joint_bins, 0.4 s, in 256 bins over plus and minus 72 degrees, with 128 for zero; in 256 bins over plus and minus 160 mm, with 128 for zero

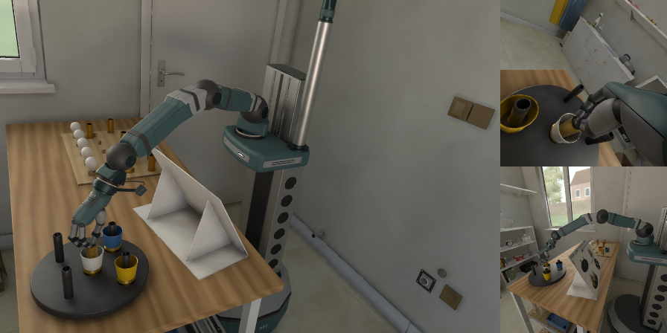R joints -27 65 50 28 0, 747 362 127, 1 1 -100, 90 45 1, 1, tips 15 41 122, 21 55 123, 4 60 124. Torso joints 614. Base. Camera 869 1206 796, -51 -74 -44, -85 50 14

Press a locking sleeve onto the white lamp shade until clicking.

128 125 129 130 128 43 128 124 128 128 129 129 128 128 128 128 128 128 128
